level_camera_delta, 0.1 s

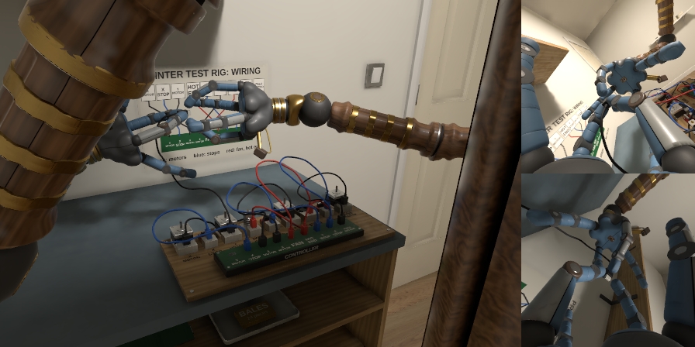R -151 183 824, -99 0 -15, -1 -100 0, 21, tips 0 -20 178, 129 0 170, 0 20 178, -128 0 170. L -181 187 812, 85 -26 46, 47 0 -88, 5, tips 0 12 178, 139 0 161, -1 -13 178, -143 0 159. Base. Camera 451, 0 37 93, 100 -1 0

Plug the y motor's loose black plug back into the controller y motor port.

R532492504500500500501t500500500i514500490m499500500r486500490 L501497499500500500495t500470477i500500500m500545459r500500501 B500500500
